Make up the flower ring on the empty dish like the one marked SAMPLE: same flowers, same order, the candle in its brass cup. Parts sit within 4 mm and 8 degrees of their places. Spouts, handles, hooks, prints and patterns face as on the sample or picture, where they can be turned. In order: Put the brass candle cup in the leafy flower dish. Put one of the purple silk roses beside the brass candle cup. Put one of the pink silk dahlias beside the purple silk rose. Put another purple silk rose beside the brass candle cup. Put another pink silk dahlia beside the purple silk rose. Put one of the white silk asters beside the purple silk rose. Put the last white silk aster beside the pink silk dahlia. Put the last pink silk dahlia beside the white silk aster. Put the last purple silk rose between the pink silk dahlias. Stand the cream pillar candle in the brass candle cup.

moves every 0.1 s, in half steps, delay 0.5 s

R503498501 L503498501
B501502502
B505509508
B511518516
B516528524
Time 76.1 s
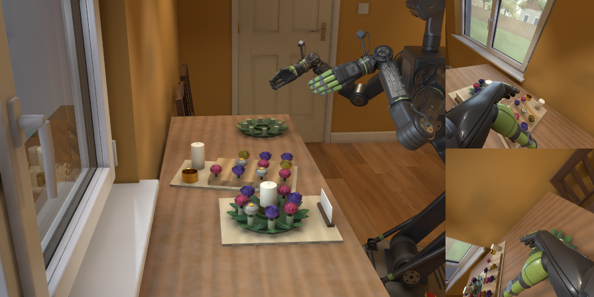C521 R566625794475516405410531529096t515488623i521606624m504606625r487607622l472604602e664654828 L582599665430553547559506581096t515512623i521394624m504394625r487393622l472396602e648625608

B520536532
B524543538
B527549544
B529554548
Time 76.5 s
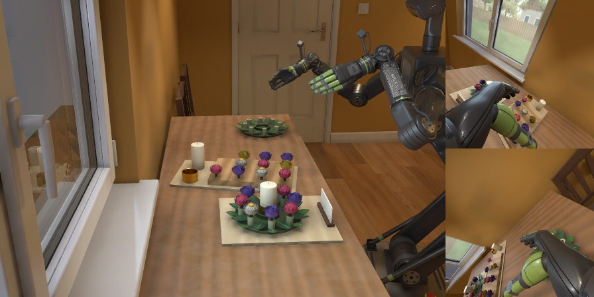C521 R563625789477515404409531527096t515488623i521606624m504606625r487607622l472604602e659654824 L582599661429553545557506582096t515512623i521394624m504394625r487393622l472396602e648625604

B531558551
B532560552
B533561553
B532559552
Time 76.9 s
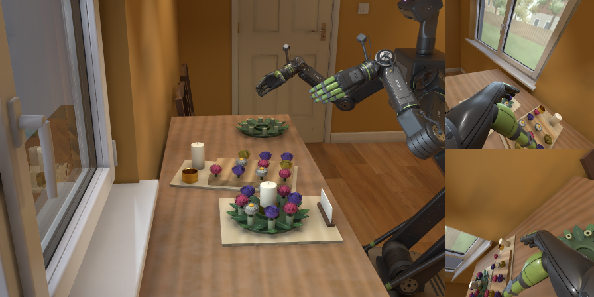C521 R543625756487516402407531517096t515488623i521606624m504606625r487607622l472604602e636654802 L576599630424554537547506588096t515512623i521394624m504394625r487393622l472396602e649625582

B531557551
B528553547
B526548543
B523542537
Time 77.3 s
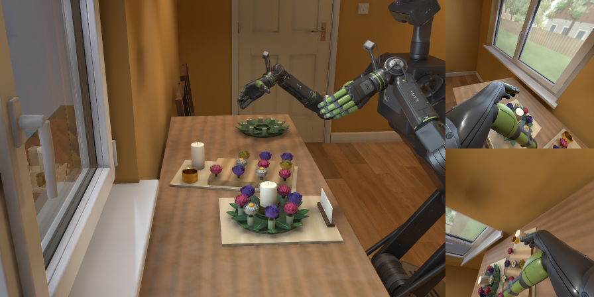C521 R524625707503516401405531502096t515488623i521606624m504606625r487607622l472604602e608654768 L575599588419554525533505594096t515512623i521394624m504394625r487393622l472396602e655625552

B519534531
B515526523
B510516515
B505507507
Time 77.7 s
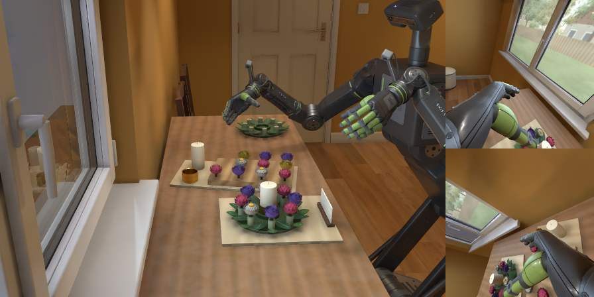C521 R513625660517516403406531489096t515488623i521606624m504606625r487607622l472604602e588654733 L581600550417553514520505598096t515512623i521394624m504394625r487393622l472396602e665625526

hold
hold
hold
hold
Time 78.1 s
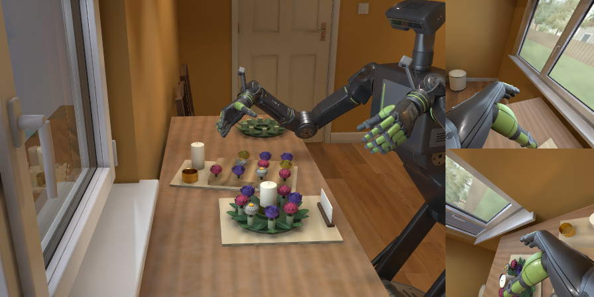C521 R510625635524516404407531482096t515488623i521606624m504606625r487607622l472604602e579654714 L586600530416553508512505599096t515512623i521394624m504394625r487393622l472396602e671625513

hold
hold
hold
hold
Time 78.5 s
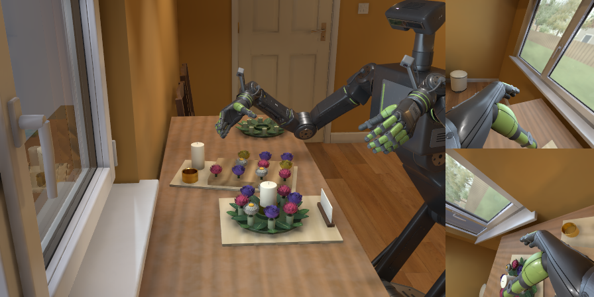C521 R510625636524516404407531482096t515488623i521606624m504606625r487607622l472604602e579654713 L586599531416553507512506599096t515512623i521394624m504394625r487393622l472396602e671625513

hold
hold
hold
Ri501500500m501500500r500484501l500495502
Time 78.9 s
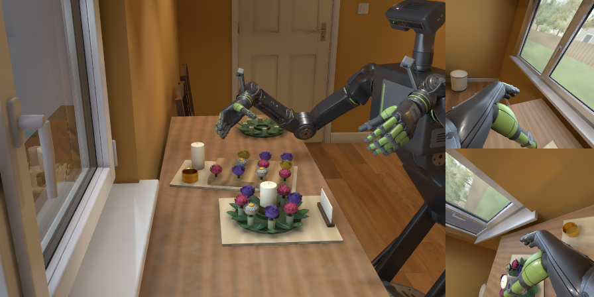C521 R509625635524516404407531482096t515488623i521606624m504606625r487607622l472604602e578654713 L586599530416553507512505599096t515512623i521394624m504394625r487393622l472396602e671625513

Ri502500500r500456492l502471507
Rm502500500r502438465l506442491
Ri502500500r503452448l507441463
Rr502478457l505467455
Rl501493466
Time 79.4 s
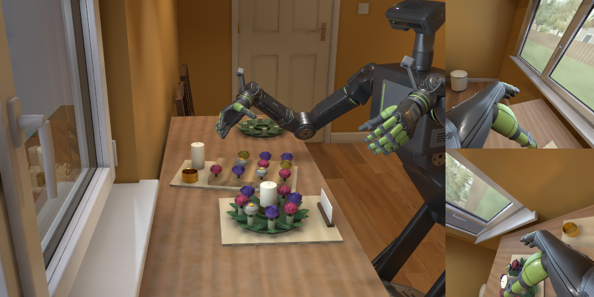C521 R509625635524516404407531482096t515488623i521606624m504606625r487603622l472603603e578654713 L586599530416553507512505599096t515512623i521394624m504394625r487393622l472396602e671625512

Rr500500495l500500489
Rt500503501i500496501m500496500r500501496l500500495
R501494502496498501500t500512501i500485501m500488500
R497488502492498498500m500488500
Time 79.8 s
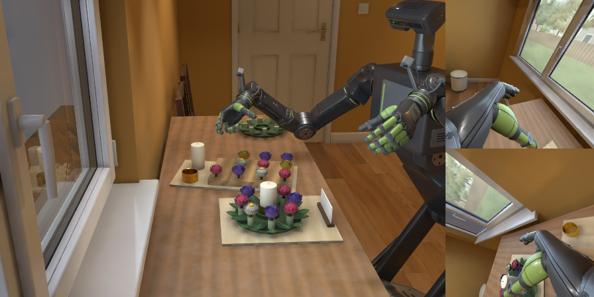C521 R509625635524516404407531482096t515488623i524605624m506606625r490540574l479538574e578654713 L586599530416553507512505599096t515512623i521394624m504394625r487393622l472396602e671625512

R495482503486496497500t500511500i500494500m500489500
R493474504480494499500t500507501i500499500m500497500r500500499
R491470504476492497500t500503500i500499500m500498500
R489466505472490494500t500508500i500496500m500497500
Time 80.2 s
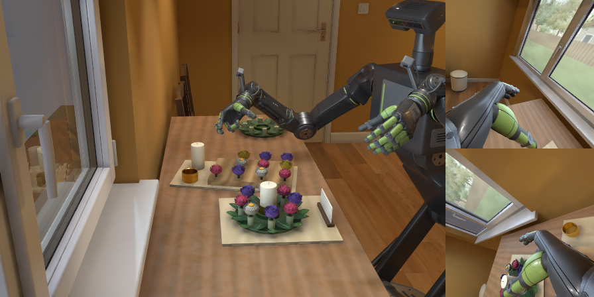C521 R509624635525515404407531481094t515492624i524599626m506602625r490540567l478539560e578654713 L586599530416553507512505599096t515512623i521394624m504394625r487393622l472396602e671625512

R486462504467488490500t500515499i499493500m500493499r500500497l501501498
R484460505466488489500t500498500i500500499m500499500r500500501l501500500
R484462505467488486500i500502500r500500501
R484462505467486483500t500491500l500500501
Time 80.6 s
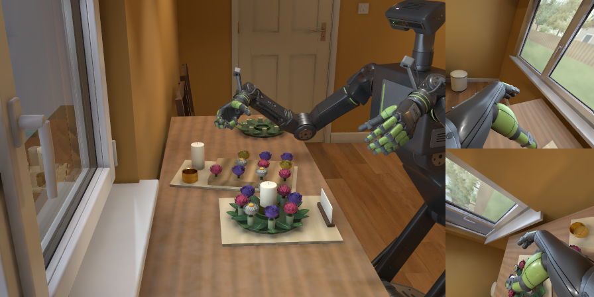C521 R508619636529501404409530473074t515503625i524591626m506592625r490540566l478539560e577654710 L586599530416553507512505599096t515512623i521394624m504394625r487393622l472396602e671625513

R483464504466486481500
R483466504468488480500
R486468504470490479500
R486470504471490478500
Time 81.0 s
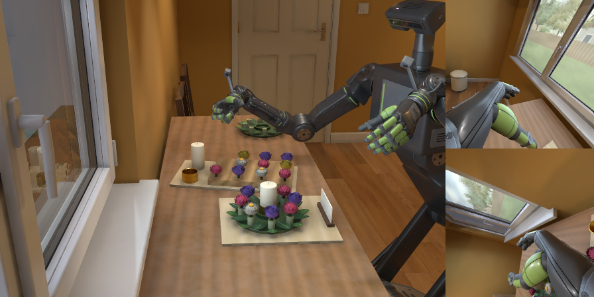C521 R505610636537476410414529457067t515507625i524589625m506589625r490540566l479539559e575653703 L586599530416553507512505599096t515512623i521394624m504394625r487393622l472396602e671625513

R486472504470490477500
R488474503470490477500
R488478503471492474500
R488480503472492473500
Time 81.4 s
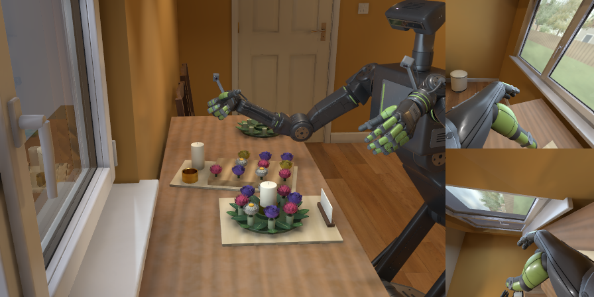C521 R501602637539451422423529443072t515504625i524590626m506590625r490540566l479539559e572650696 L586599530416553507512505599096t515512623i521394624m504394625r487393622l472396602e671625512

R488484503472492473500
R488486503474492474500e504506492
R489488502474492472500e506510506
R489492505476494470500e508512509
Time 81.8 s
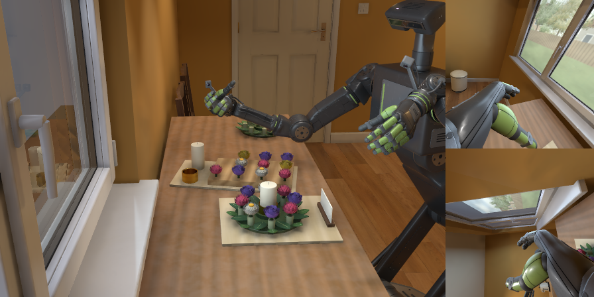C521 R498596638533429438433528431072t515504625i524590626m506590625r490540566l479539559e571650691 L586599530416553507512505599096t515512623i521394624m504394625r487393622l472396602e671625512

R491494504476496470500e513516498
R491494504476496470500
R491498501476494470500
R491498504475496469500
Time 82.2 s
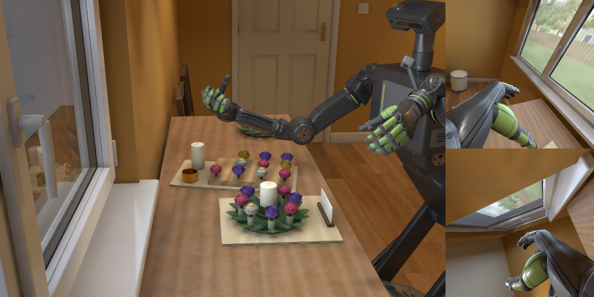C521 R494593639520413456443527422072t515504625i524590626m506590625r490540566l479539559e572651689 L586599530416553507512505599096t515512623i521394624m504394625r487393622l472396602e671625512

R492502503475496469500
R492502503476498470500
R492506503476498470500
R491506504477498469500
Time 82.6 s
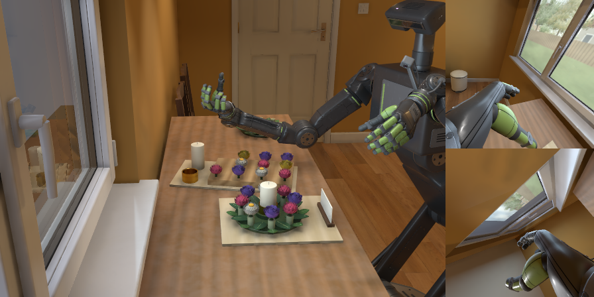C521 R491592640501404473452524416072t515504625i524590626m506590625r490540566l479539559e576655687 L586599530416553507512505599096t515512623i521394624m504394625r487393622l472396602e671625512

R491510504476498468500
R493510504476498468500
R493514504477498469500
R493514504477498469500
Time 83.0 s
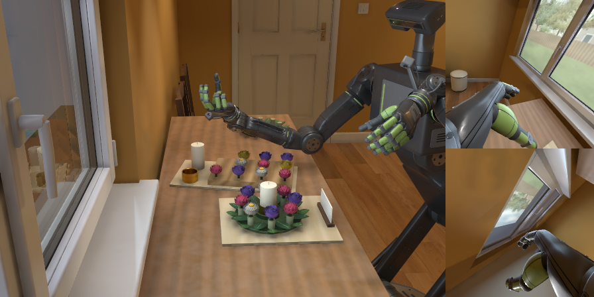C521 R488593640479403490459518411072t515504625i524590626m506590625r490540566l479539559e580659683 L586599530416553507512505599096t515512623i521394624m504394625r487393622l472396602e671625512

R492518503478498467500
R492518503478500467500
R492518505479500468500
R492520503479498468500
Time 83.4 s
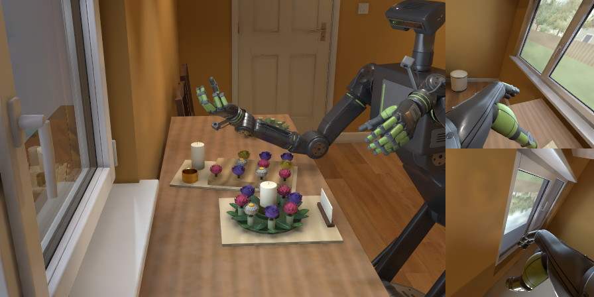C521 R485596641457410505464512408072t515504625i524590626m506590625r490540566l479539559e584663680 L586599530416553507512505599096t515512623i521394624m504394625r487393622l472396602e671625512

R492522503480500465500
R492524505480500465500
R492524505481500467500
R491524504481500467500
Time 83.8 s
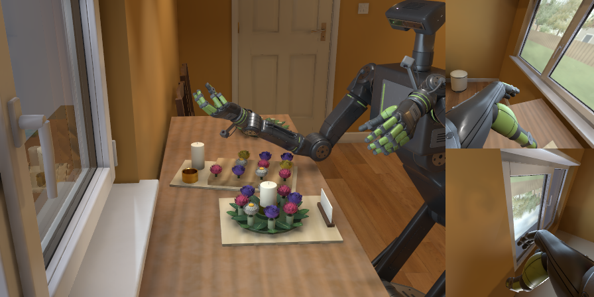C521 R482600642436425518466506406072t515504625i524590626m506590625r490540566l479539559e587665681 L586599530416553507512505599096t515512623i521394624m504394625r487393622l472396602e671625512

R491526504480502465500
R492528505481502464500
R492528505482500466500
R492528505482500466500
